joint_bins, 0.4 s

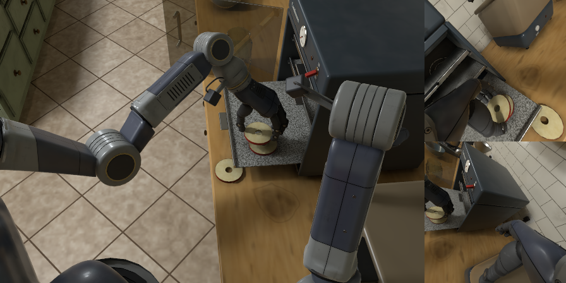R joints 35 66 -27 99 37 -116 15, 527 -274 280, 0 0 -100, 100 0 0, 96, tips 15 -12 123, 21 106 124, 4 106 125, -13 107 122, -28 104 102. L joints -24 57 19 54 15 -88 -54, 609 -39 92, 0 -2 -100, -40 92 -1, 63, tips 14 -7 124, 21 -85 126, 4 -86 125, -12 -80 122, -28 -82 109. Torso joints 655. Camera 83 -352 807, 47 41 -78, 65 -76 -1

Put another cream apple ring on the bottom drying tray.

128 128 128 128 128 128 128 255 128 128 128 128 128 128 128 128 128 128 128 128 128 128 128 147 141 130 89 118 163 136 128 128 128 128 128 128 128 128 128 128 128 128 128 128 128 128 128
